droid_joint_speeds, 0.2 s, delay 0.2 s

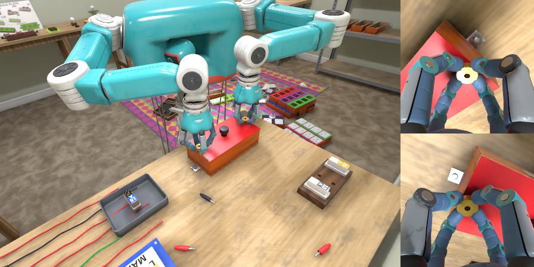R joints 79 33 -63 90 -98 96 160, 473 -85 77, -1 0 -100, -1 100 0, 17, tips 0 -15 121, 15 0 121, 0 16 121, -15 0 120. L joints 84 40 -73 109 -92 89 -162, 400 93 76, 0 1 -100, -38 92 1, 17, tips 0 15 120, 15 0 121, 0 -16 121, -16 0 121. Torso joints 376. Base. Camera 914 -197 481, -76 20 -62, 30 95 -6

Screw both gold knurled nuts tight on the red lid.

[0.10, 0.03, 0.05, 0.00, 0.11, 0.08, -0.33, 0.81, 0.000, -0.013, 0.003, 0.012, 0.000, 0.004, 0.000, 0.015, 0.004, -0.011, 0.000, 0.003, 0.09, 0.04, 0.08, 0.01, 0.13, 0.08, 0.34, 0.81, 0.000, 0.013, 0.002, 0.015, 0.000, 0.005, 0.000, -0.015, 0.003, -0.013, 0.000, 0.002, 0.000, 0.000, 0.000, 0.00]
